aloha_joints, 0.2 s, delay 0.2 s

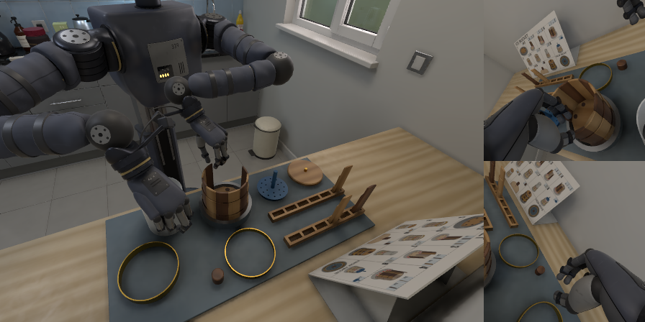R joints 71 69 -73 119 59 -65 44, 519 -274 1100, 0 0 -100, 99 17 0, 18, tips 15 31 125, 24 63 126, 6 64 125, -10 40 66, -21 40 59. L joints 83 0 -97 114 50 -111 124, 398 -71 1065, 4 1 -100, -97 -25 -4, 19, tips 15 -30 125, 24 -64 126, 7 -63 125, -10 -40 66, -22 -39 59. Torso joints 818. Base. Camera 802 -388 1530, -50 55 -67, 72 70 5
[1.457, 0.000, -1.692, 1.991, 0.866, -1.929, 2.164, 0.19, 0.015, -0.030, 0.125, 0.024, -0.064, 0.126, 0.007, -0.063, 0.125, -0.010, -0.040, 0.066, -0.022, -0.039, 0.059, 1.246, 1.202, -1.266, 2.080, 1.037, -1.142, 0.775, 0.18, 0.015, 0.031, 0.125, 0.024, 0.063, 0.126, 0.006, 0.064, 0.125, -0.010, 0.040, 0.066, -0.021, 0.040, 0.059, 0.818, 0.000, 0.000, 0.000]

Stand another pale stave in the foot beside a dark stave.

[1.537, 0.317, -1.697, 2.071, 0.837, -1.678, 1.868, 0.20, 0.015, -0.029, 0.125, 0.024, -0.064, 0.126, 0.007, -0.063, 0.125, -0.010, -0.040, 0.066, -0.021, -0.039, 0.060, 1.246, 1.205, -1.265, 2.082, 1.039, -1.142, 0.774, 0.18, 0.015, 0.030, 0.125, 0.024, 0.063, 0.126, 0.006, 0.064, 0.125, -0.010, 0.040, 0.066, -0.022, 0.040, 0.059, 0.818, 0.000, 0.000, 0.000]
